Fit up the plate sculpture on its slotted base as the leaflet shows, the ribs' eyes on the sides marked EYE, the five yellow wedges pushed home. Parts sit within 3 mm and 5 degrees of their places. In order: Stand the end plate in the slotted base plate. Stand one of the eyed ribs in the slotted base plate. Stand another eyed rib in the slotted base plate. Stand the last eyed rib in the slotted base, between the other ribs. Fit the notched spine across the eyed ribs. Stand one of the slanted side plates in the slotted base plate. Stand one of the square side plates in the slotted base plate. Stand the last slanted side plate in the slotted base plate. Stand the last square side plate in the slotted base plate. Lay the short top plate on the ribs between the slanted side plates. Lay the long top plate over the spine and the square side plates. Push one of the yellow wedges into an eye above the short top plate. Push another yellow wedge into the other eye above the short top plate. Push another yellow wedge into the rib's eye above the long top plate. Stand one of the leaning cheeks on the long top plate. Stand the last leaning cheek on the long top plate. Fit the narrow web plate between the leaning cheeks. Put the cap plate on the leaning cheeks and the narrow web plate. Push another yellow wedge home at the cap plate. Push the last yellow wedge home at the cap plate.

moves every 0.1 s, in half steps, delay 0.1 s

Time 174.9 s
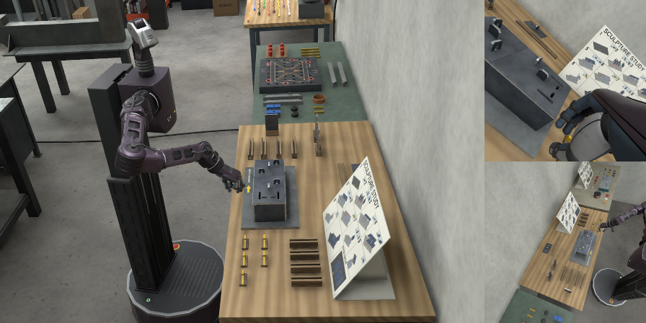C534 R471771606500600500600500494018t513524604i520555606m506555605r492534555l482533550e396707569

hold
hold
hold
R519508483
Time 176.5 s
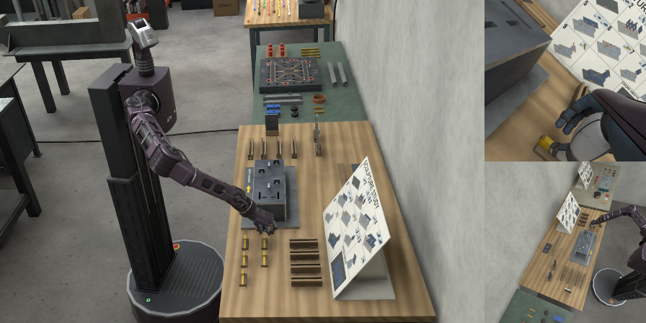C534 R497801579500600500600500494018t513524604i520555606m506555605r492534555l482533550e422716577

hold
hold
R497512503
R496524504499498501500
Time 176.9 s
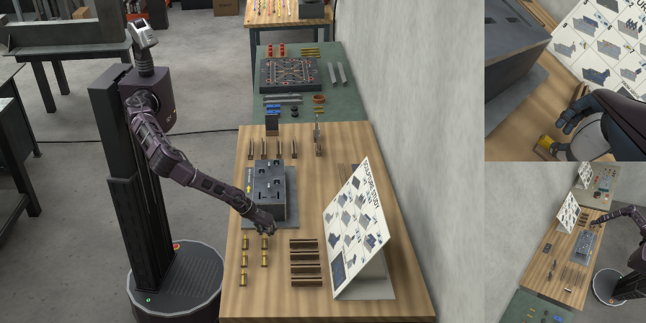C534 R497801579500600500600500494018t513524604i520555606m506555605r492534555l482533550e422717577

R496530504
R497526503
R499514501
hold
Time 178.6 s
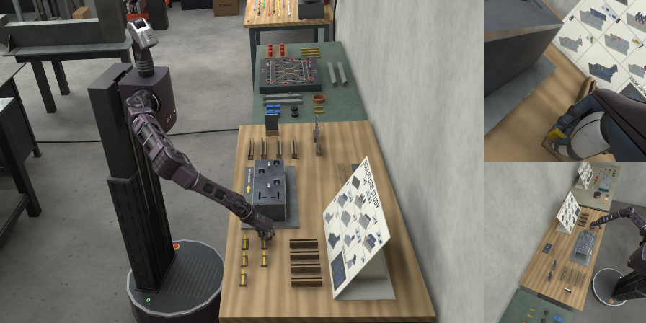C534 R497807579499600500600501495004t513529605i521545606m506545606r492534555l482533550e423720579

Rt504529486i496487493m499489492r500500498l500500499
R497500503t507541474i494480489m498483488l500500498
Rt507542470i494478487m497481486r500500497
Rt507541471i494477487m496481487l501500498
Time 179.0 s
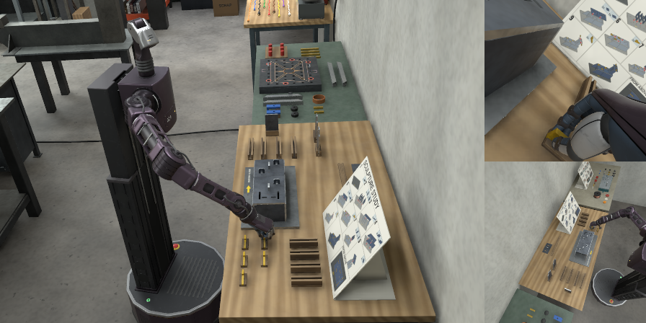C534 R497807579499600500600501495000t513532604i521544605m506545605r492534553l482533548e423720579

Rm497480486r500500498l501501498
Rr500500498
Rl501499499
hold
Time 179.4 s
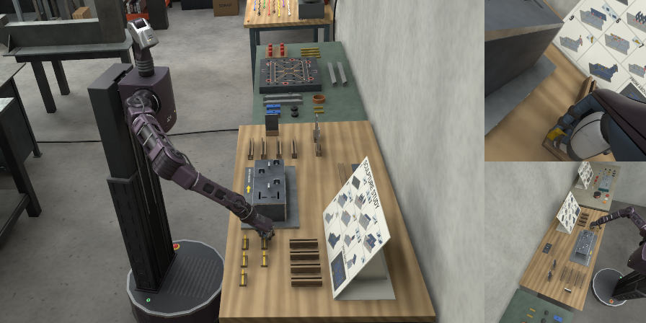C534 R497807579499600500600501495000t512533604i520545606m505545605r492534551l483532546e423720579

hold
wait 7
R500480503
R500456503
R497430503
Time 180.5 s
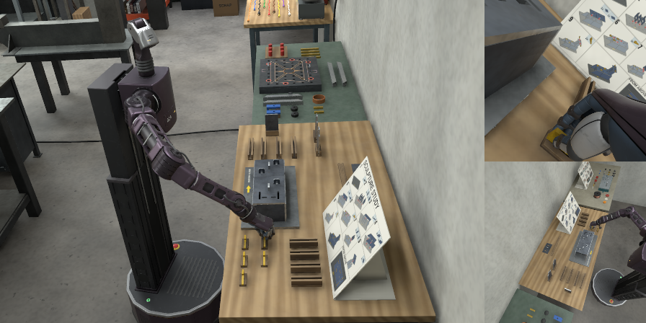C534 R497802579499600500600501495000t512533604i520545606m505545605r492534551l483532546e422717578

R496412504
R499394510499500499500e466442481
R502384521500502497500e471442484
R508390549500506497500
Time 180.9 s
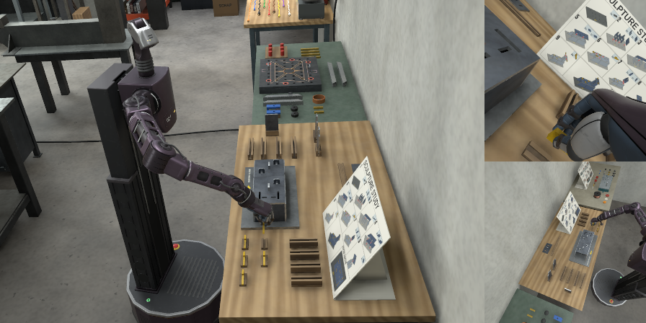C534 R497781582501600499600499494000t512533604i520545606m505545605r492534551l483532546e416707574

R513408582500508497500
R518438609500510497500
R521466625498512496500
R523488632500514494500e566504530
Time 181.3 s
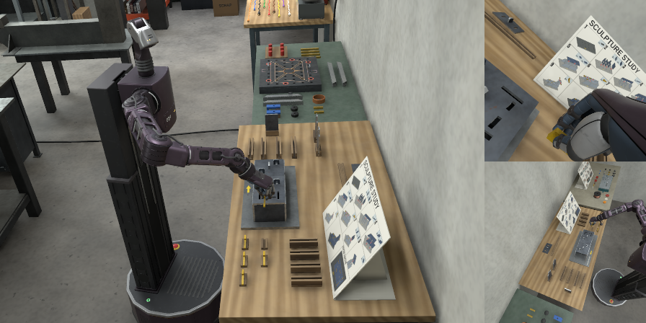C534 R500770600503600499599497488000t512533604i520545606m505545605r492534551l483532546e420703576

R521496634500514494500e574506538
R521500634500514494500e583510549
R521500634498514493500e588514559
R521498634498514493500e591512570
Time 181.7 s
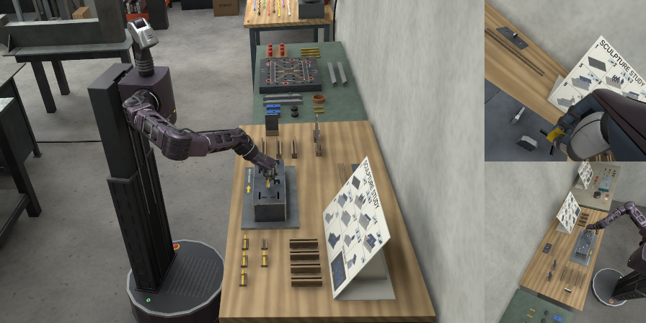C534 R505770627507600497597493478000t512533604i520545606m505545605r492534551l483532546e436705585

R520498635500512494500e589508583
R520500635500512494500
R520498635498514493500
R520500633497514494500
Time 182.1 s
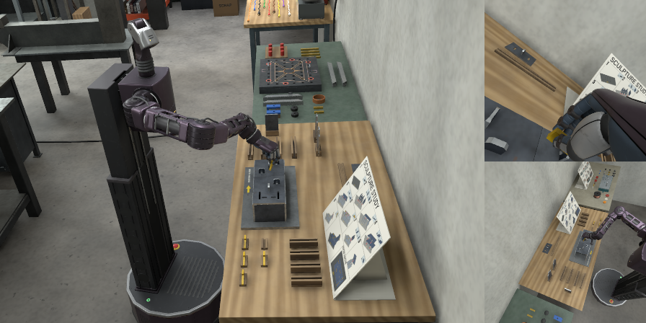C534 R510770653511599496594489469000t512533604i520545606m505545605r492534551l483532546e454708604

R521500631497512494500
R518510623497512494500
R516522610497510494500
R509542572498506496500
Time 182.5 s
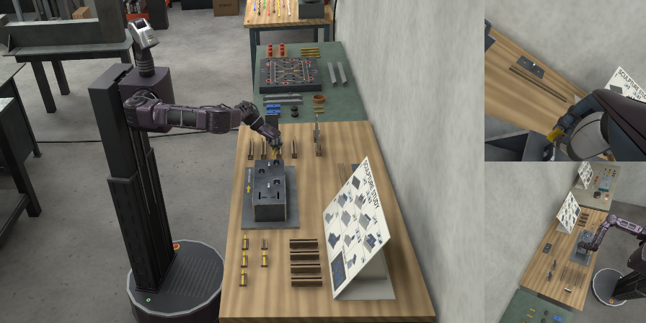C534 R514772677514599493591485462000t512533604i520545606m505545605r492534551l483532546e464707630

R503556528e508518549
R504548496e502516516
R508528483e498508496
R504512487
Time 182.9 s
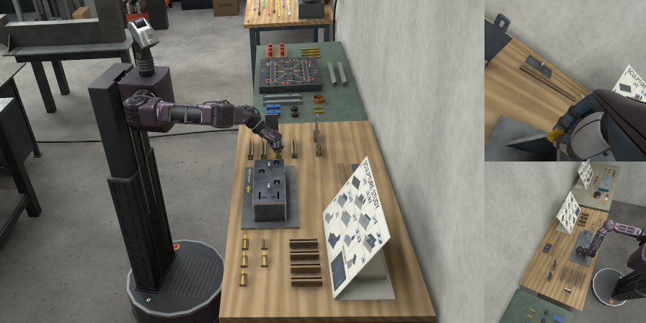C534 R516781680514599493591484461000t512533604i520545606m505545605r492534551l483532546e465711636

hold
R499498501
R499498501500502500500
hold
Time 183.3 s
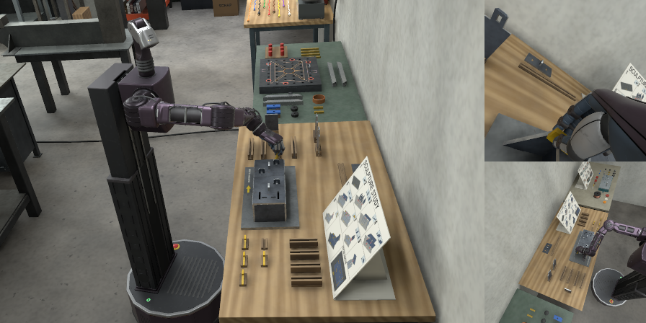C534 R516782679514599493590484460000t512533604i520545606m505545605r492534551l483532546e465711635

hold
R500498500501500501500
R501500499504500504500
R501500496507502507500
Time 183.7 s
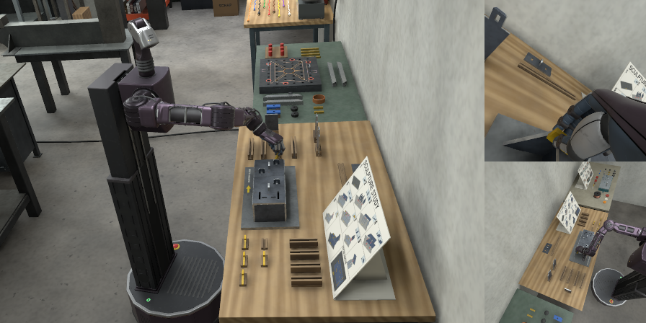C534 R516782679513599494590486460000t512533604i520545606m505545605r492534551l483532546e465711635

R500502494507502507500
R501502496506502506500
R504500496
R504500496501500501500
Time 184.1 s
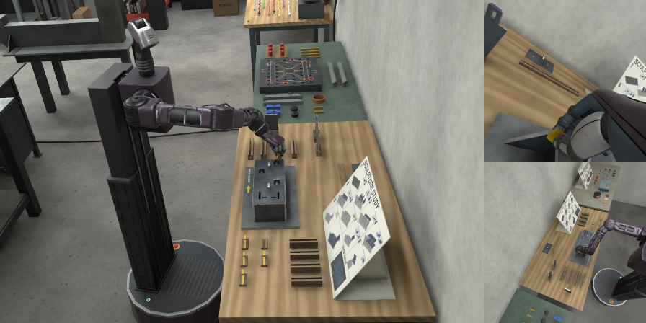C534 R517782677509600498590491458000t512533604i520545606m505545605r492534551l483532546e465712633

R504500496
R504498496
R504498496
R503498497
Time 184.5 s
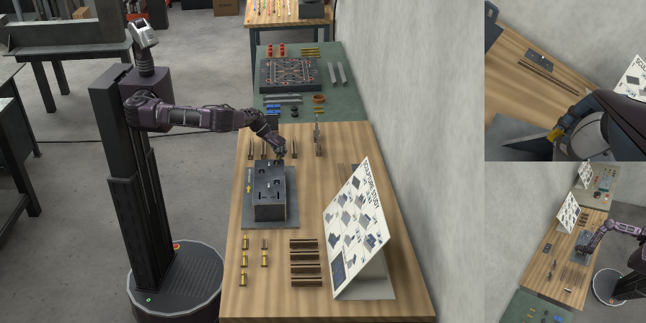C534 R518782676509600498591492458000t512533604i520545606m505545605r492534551l483532546e465712632

hold
hold
hold
hold
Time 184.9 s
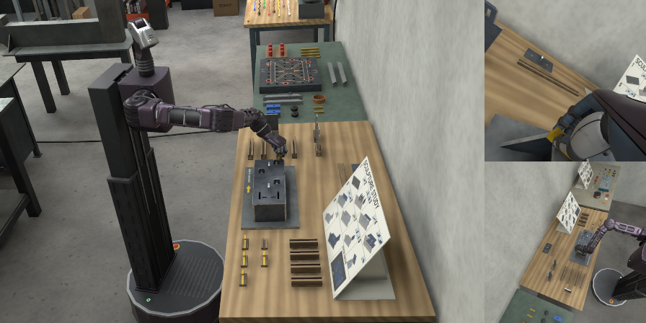C534 R518782676509600498590491458000t513533604i520545606m505545605r492534551l483532546e465712632

hold
R499500499
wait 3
R499498501500498500500
R494498503500482497500
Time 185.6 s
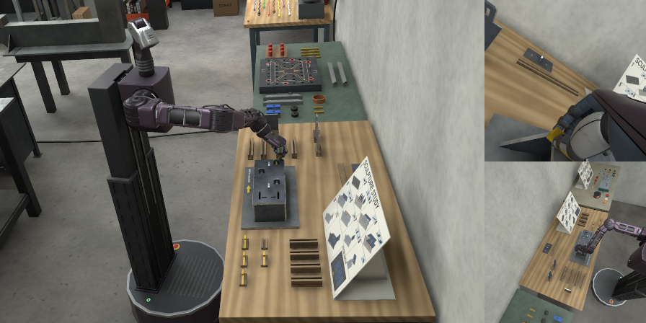C534 R518782676509600498590491458000t513533604i520545606m505545605r492534551l483532546e464712631

R489498503500464494500
R486500500498460496500e492486465
R489500497499466499500
R490500496500472500500e489498465
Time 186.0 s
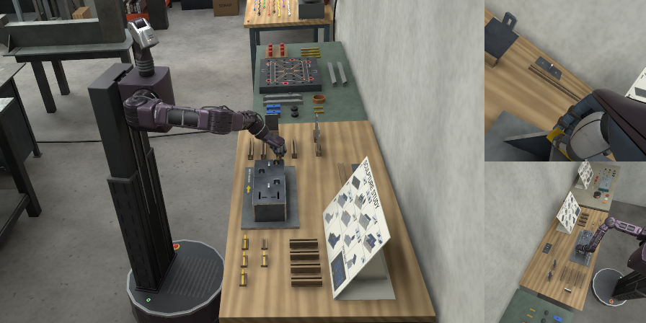C534 R516782676511599500597489478000t513533604i520545606m505544604r492534551l483532546e463710625

R489500495500474500500e488512463
R490502493500478500500e488508466
R491502492500480500500e488506469
R493500490500486500500e491502478
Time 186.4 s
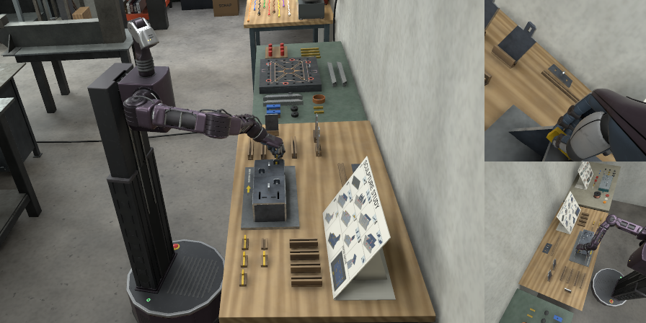C534 R515783674511599502599489495000t513533604i520545606m505545604r492534551l483532546e461711619

R496500490500492500500e493498482
R498500493500494500500e497498492
R498500496e497494492
R499500499500498500500
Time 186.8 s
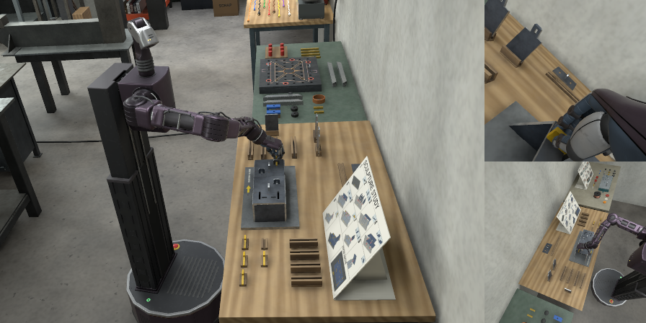C534 R514783672511599503599489501000t513533604i520545606m505545604r492534551l483532546e460711616

hold
R499500501
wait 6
R499502504t503525488i497486494m499488493l499500500
R497502503t500502499i500499499m500499499l499500500
Rt500498500i500502500m500502500l501500500
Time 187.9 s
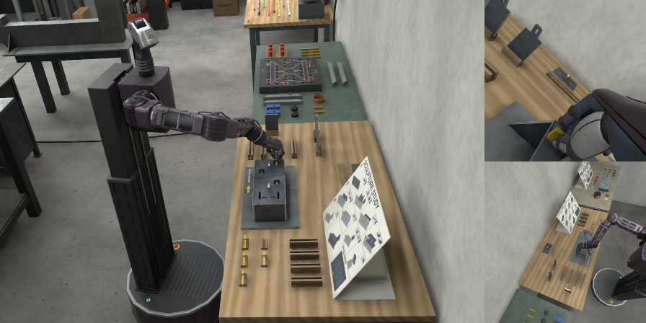C534 R514783672511599503599489502001t513532604i521546606m505545605r492534551l482532546e460711616

Rt500497500i499504500m500504500l501500500
Rt500495500i499507500m500506500r500500501l501500501
Rt500494500i500506499m500506500r500500502l500500502
Rt500497500i500503499m500503500r500500504l500500503
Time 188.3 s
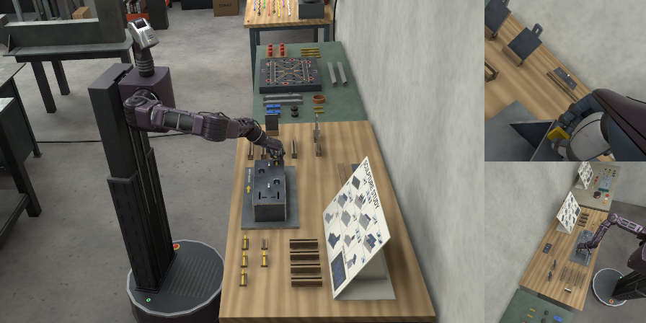C534 R514783672511599503599489502011t513528604i520551606m505550605r492534551l483532546e460711616

hold
R497498503l500501502
Rt499501501
R496486502r500500501
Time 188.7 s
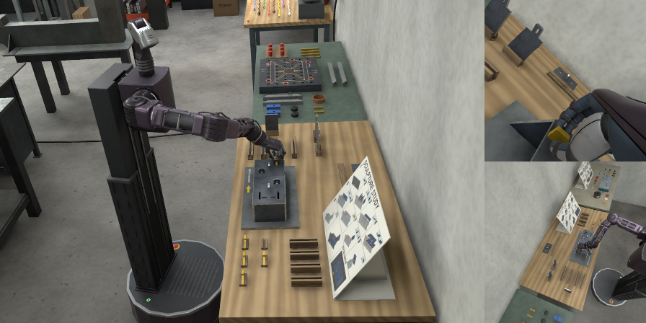C534 R514783672511599503599489502014t513526604i520553605m505552605r492534555l483533550e460711616

R496464502
R493448487
R482448458499500501500
R471462423500502503500e463460434
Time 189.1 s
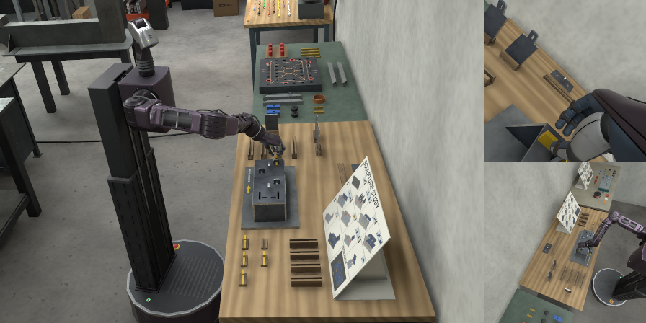C534 R512775669511599502599489502014t512526605i520553605m505552605r492534555l483533550e458705611

R461480396499502504500e447466416
R454494381499504504500e433478408
R454498378499504504500e425486411
R454500378499502504500e416488417
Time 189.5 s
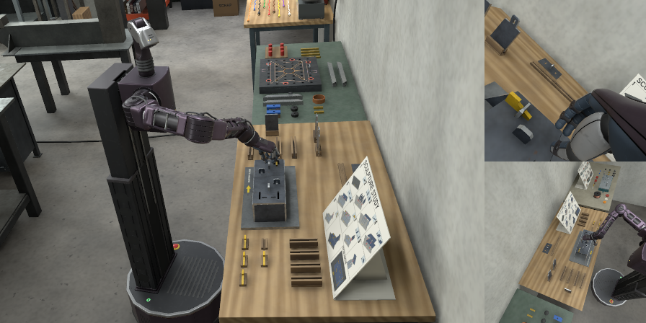C534 R503772643508600502600492499014t512526605i520553605m505552605r492534555l483533550e445700594

R454500378497502506500
R455500379499502507500e402504426
R455498379e397510434
R455500376499504504500e390518442
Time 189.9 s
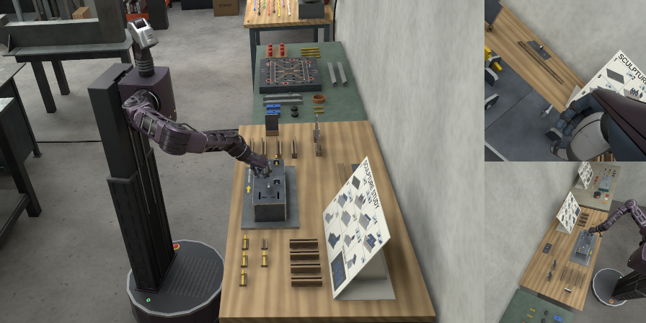C534 R494773618505600501600495498014t512526605i520553605m505552605r492534555l483533550e426700579

R454500378499504504500e390522453
R455500379497504506500e399514464
R455506379497502506500e406516474
R457526386499502504500
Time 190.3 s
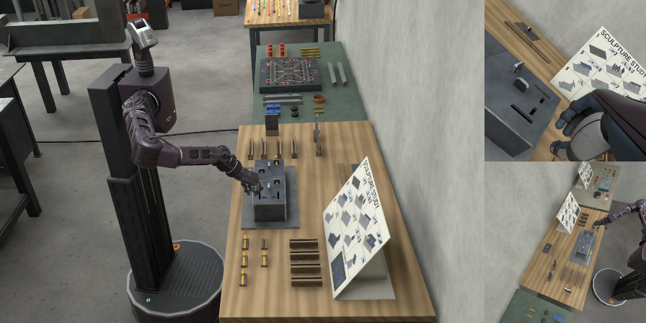C534 R486773596502600500600498496014t512526605i520553605m505552605r492534555l483533550e405703571

R463556400499502504500
R473582427
R486602462
R496604490
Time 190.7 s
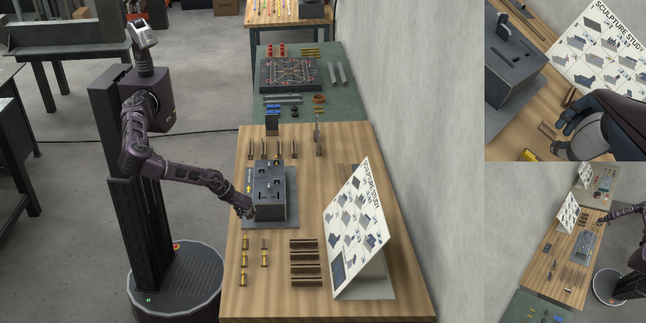C534 R480791580500600500600500495013t512526605i520553605m505552605r492534555l483533550e401709570

R500588503
R500558503
R500528503
hold
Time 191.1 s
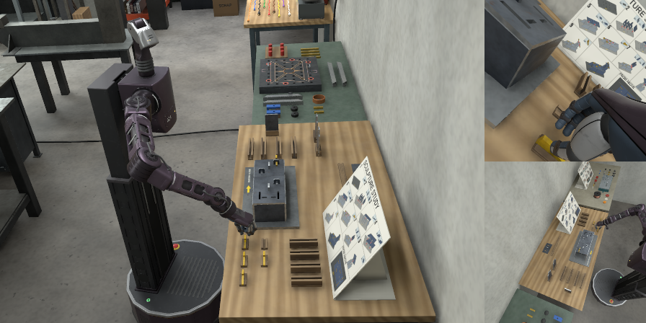C534 R480801580500600500600500495013t512526605i520553605m505552605r492534555l483533550e405715571

hold
hold
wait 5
R499510504t500498500i500501501m500502501
R499522504500502500500
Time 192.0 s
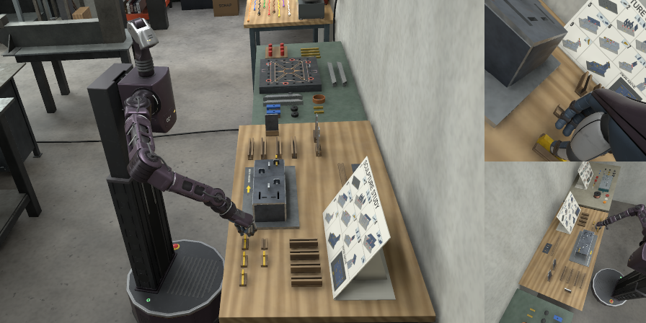C534 R480802580500600500600500495015t512526605i520554606m505553605r492534555l483533550e405716572

R497530503i500501500
R499526501
R497516503
R500504503
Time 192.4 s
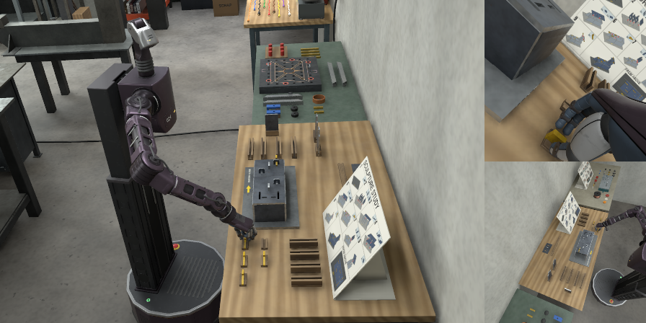C534 R479807580500600500600500494017t512525605i520554605m505554606r492534555l483533550e407719572

hold
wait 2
R500500503t500506500i500495500m500494500
R499502501
Rt500506500i500495500m500494500
